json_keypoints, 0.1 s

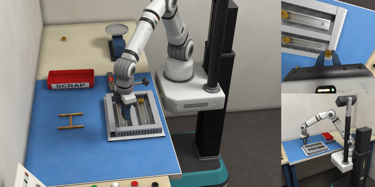R 394 448 953, 0 0 -100, -29 96 0, 24. Base. Camera 529 1731 1959, -12 -81 -57, -99 15 0
{"arm": {"points": [394.1, 447.6, 1073.2, 400.5, 426.6, 953.2, 388.0, 468.4, 953.2]}, "base": [0.0, 0.0, 0.000]}

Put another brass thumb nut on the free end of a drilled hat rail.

{"arm": {"points": [399.3, 413.0, 1056.1, 404.7, 404.0, 936.2, 394.2, 421.0, 936.1]}}
